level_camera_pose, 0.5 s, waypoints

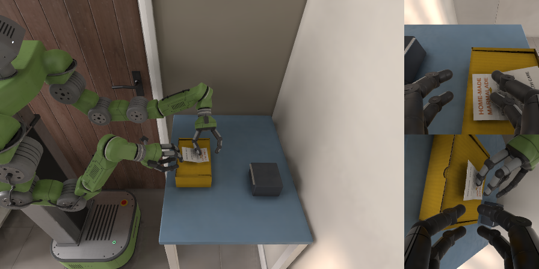R -86 710 574, 75 59 30, 55 -81 22, 16, tips 19 -16 147, 18 16 147, -18 16 147, -18 -16 147. L 40 747 652, 11 63 -77, -99 8 -8, 56, tips 19 36 147, 18 -36 147, -18 -36 146, -18 37 146. Base. Camera 852, 1 70 71, 100 -2 0
R478678394575559530555419522016t500500500i500500500m500500500r500500500 L510687413511563423401508492056t500500500i500500500m500500500r500500500 B500500500

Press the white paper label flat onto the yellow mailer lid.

R481677392577557530553418520016t500499500r500499500 L511691414512564424401510492056r500491501
